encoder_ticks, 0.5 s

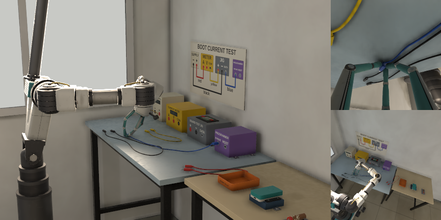R joints 101 18 -92 93 121 -76 -137, 506 121 16, -42 33 -85, -83 -50 22, 8, tips 0 -20 200, 5 2 200, -5 3 200. Torso joints 219. Base. Camera -212 -2165 695, 37 90 -22, 93 -38 0
3194,2254,998,3109,3424,1181,490,8,0,-20,200,5,2,200,-5,3,200,219,0,0,2048

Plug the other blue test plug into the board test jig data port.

3194,2253,996,3109,3425,1180,491,64,0,17,183,-40,-23,169,41,-23,168,219,0,0,2048
